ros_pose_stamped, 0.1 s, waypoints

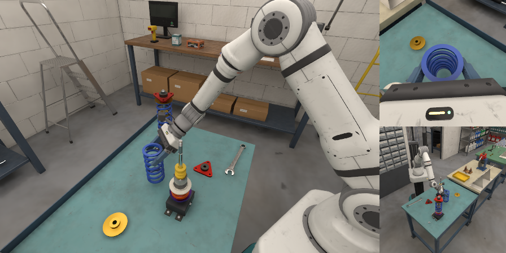R 586 276 157, 14 73 -67, 98 -19 -1, 74. Camera 112 446 652, 66 -47 -59, -56 -82 3
pose: {position: {x: 0.5862, y: 0.2758, z: 0.1569}, orientation: {x: -0.706, y: -0.580, z: -0.310, w: 0.260}}
gripper: {position: 0.0740}

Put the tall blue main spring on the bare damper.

pose: {position: {x: 0.5821, y: 0.2710, z: 0.2115}, orientation: {x: -0.703, y: -0.583, z: -0.312, w: 0.262}}
gripper: {position: 0.0645}
